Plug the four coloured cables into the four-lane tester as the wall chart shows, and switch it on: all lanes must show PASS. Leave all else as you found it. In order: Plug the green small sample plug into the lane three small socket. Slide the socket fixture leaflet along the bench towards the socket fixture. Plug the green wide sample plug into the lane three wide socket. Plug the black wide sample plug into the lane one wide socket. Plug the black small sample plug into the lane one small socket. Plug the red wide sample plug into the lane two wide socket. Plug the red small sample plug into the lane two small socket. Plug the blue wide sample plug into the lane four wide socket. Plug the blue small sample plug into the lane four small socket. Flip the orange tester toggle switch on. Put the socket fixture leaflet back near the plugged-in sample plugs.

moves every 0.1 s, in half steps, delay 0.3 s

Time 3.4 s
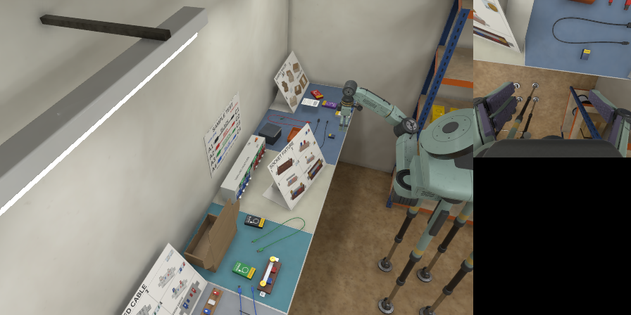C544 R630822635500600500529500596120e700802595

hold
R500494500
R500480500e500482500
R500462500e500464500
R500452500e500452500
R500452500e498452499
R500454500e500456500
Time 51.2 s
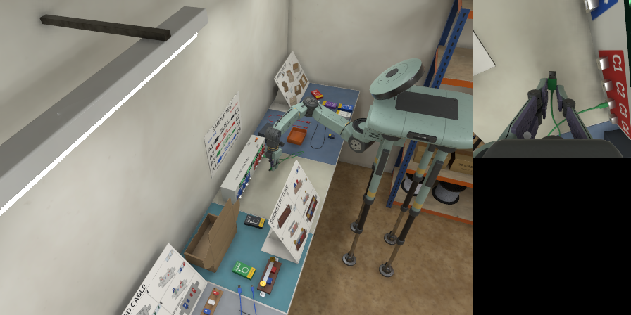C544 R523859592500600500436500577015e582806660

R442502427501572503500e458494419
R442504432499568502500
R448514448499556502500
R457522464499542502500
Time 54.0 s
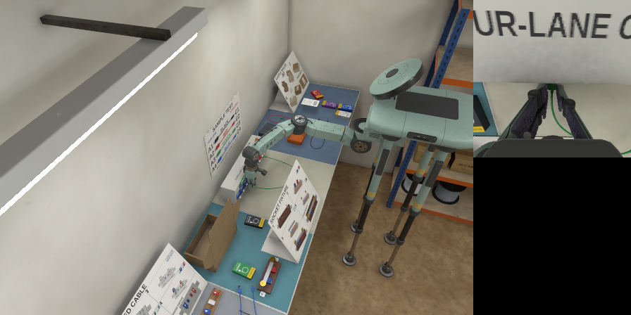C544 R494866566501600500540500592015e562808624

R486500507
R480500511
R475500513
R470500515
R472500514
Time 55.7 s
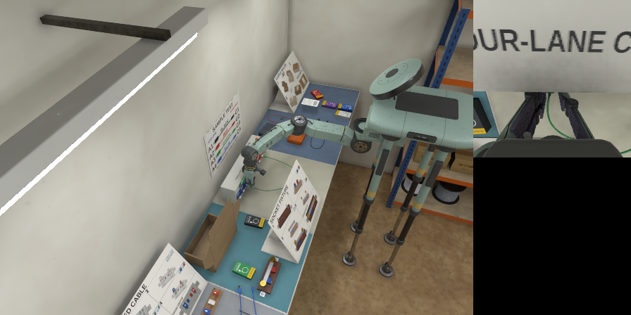C544 R492866566500600500540500592026e562809623

hold
hold
hold
hold
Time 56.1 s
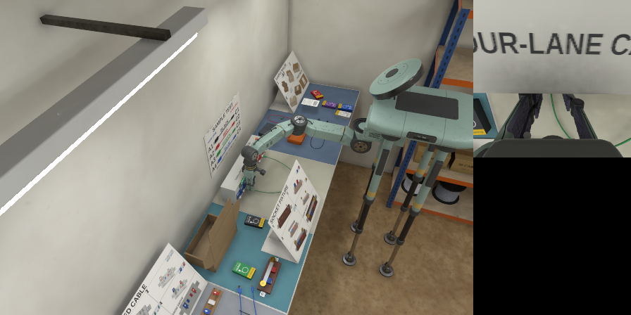C544 R492866567500600500540500592036e562809623

hold
hold
hold
hold
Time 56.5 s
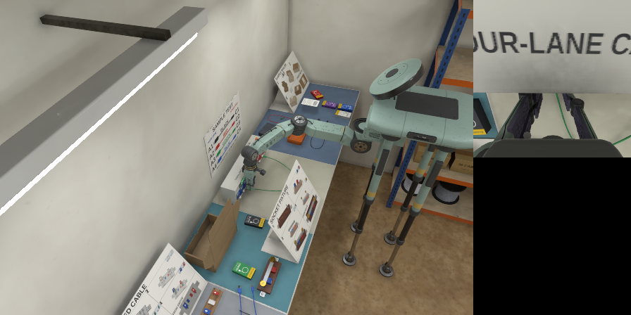C544 R492866566500600500540500592036e562809623

hold
hold
hold
hold
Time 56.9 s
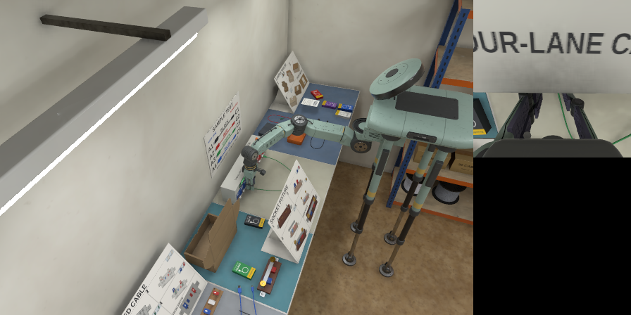C544 R492866566500600500540500592036e562809623

hold
hold
hold
R501500498500500500497
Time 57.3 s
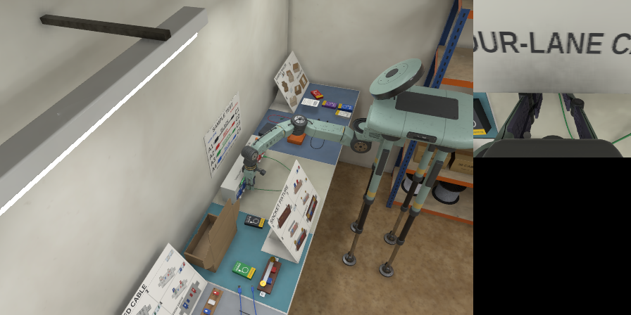C544 R492866566500600500540500592036e562809623

R507504499500494500500
R517506501500486500493
R528510505500478500500e508496527
R534512506500472500496e510496533
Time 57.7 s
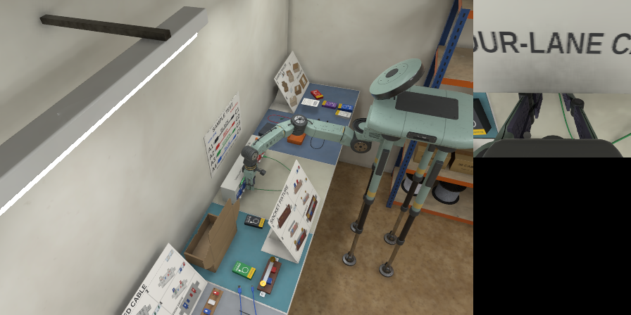C544 R492866566500600500540500592035e562809623

R531516504500474500500e511500531
R523522503498482499500
R512528503499490497500
R504528502
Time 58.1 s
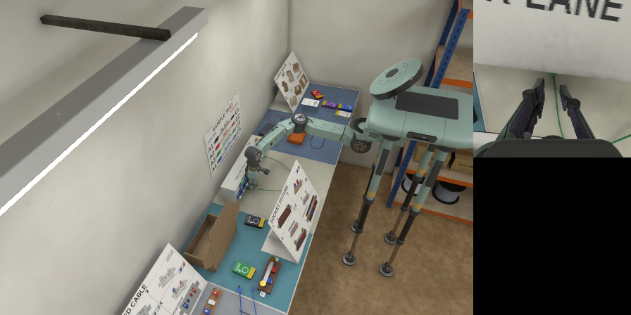C544 R497868567500600500527500596026e563808629

R500524500
R500518500
R500510500
hold
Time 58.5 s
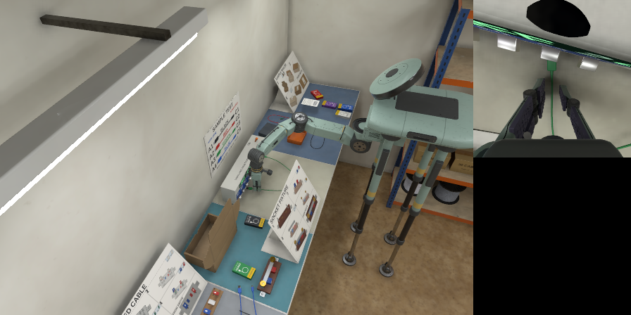C544 R500873568500600500518500598026e564811631

hold
R500504500500500500490
R500504500500500500490
R500504500500500500490
R500504500500500500478
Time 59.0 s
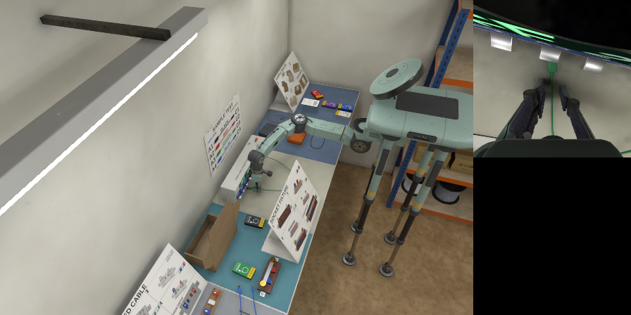C544 R500875567500600500518500598026e564812632

R500502500
hold
hold
hold
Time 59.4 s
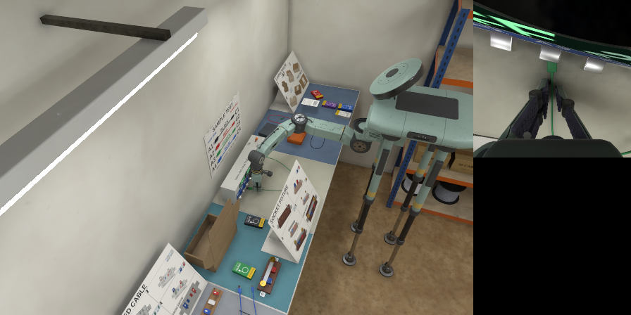C544 R500875567500600500518500598009e564812632

hold
hold
hold
hold
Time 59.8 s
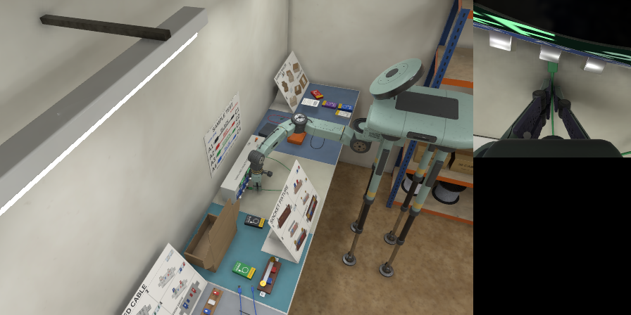C544 R500875567500600500518500598003e564812632

R507500499
R514500497
R521498496
R528498495
R531500494e507490514
R531500494
R526498496
